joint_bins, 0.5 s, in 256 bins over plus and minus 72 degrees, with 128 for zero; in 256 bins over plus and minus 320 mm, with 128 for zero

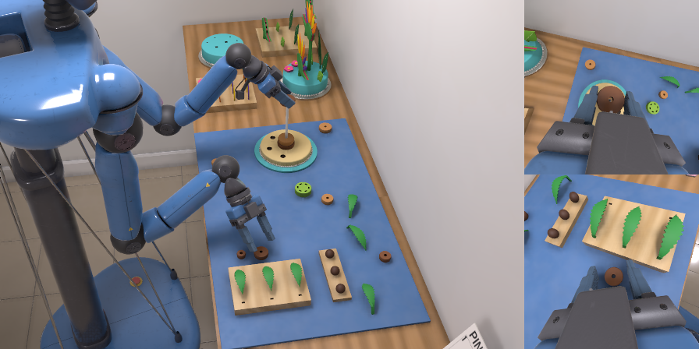R joints -1 -10 132 -42 -104 58, 381 -356 889, 18 -64 -74, -96 -27 0, 53. L joints -21 31 111 -4 -99 4, 640 21 1049, 65 -17 -74, -25 -97 1, 48. Torso joints 620. Base. Camera -82 -1389 2193, 30 67 -68, 91 -41 0

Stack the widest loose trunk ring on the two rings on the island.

128 128 128 128 128 128 144 128 124 126 128 133 128 121 128 128 128 128
